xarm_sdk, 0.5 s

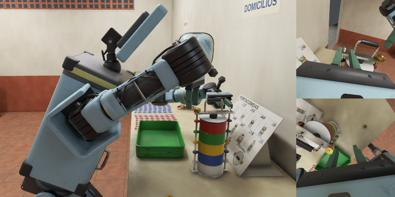R 420 -67 330, 0 0 -100, -64 -77 0, 46. L 593 12 296, 0 -100 -9, -100 0 0, 22. Base. Camera 189 -928 580, 7 97 -25, 100 -7 0
right.set_servo_cartesian([420.1, -66.9, 329.7, 180.0, 0.1, -39.6])
right.set_gripper_position(355)
left.set_servo_cartesian([593.1, 12.1, 295.7, -180.0, -85.1, -89.9])
left.set_gripper_position(171)
base.move(0.0, 0.0, 0.0)

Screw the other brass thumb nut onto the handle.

right.set_servo_cartesian([388.9, -110.0, 297.4, 179.9, 0.2, -19.3])
left.set_servo_cartesian([545.5, 28.4, 295.4, -180.8, -85.1, -89.1])
left.set_gripper_position(264)
base.move(-0.1, 0.0, 0.0)
